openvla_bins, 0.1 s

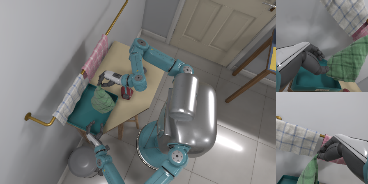R -198 -41 1096, -70 37 61, -63 -73 -27, 0, tips 14 41 125, 21 51 126, 3 47 126. L -243 192 1250, 22 -80 56, 97 25 -1, 33, tips 15 -23 124, 21 -71 125, 5 -72 125. Base. Camera 2213, 10 -40 -91

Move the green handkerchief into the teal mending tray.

127 129 128 123 133 136 1 128 128 128 128 128 128 128 128 128 133 128 128 129 126 122 93 128 128 128 128 128 128 128 128 128 128 128 128
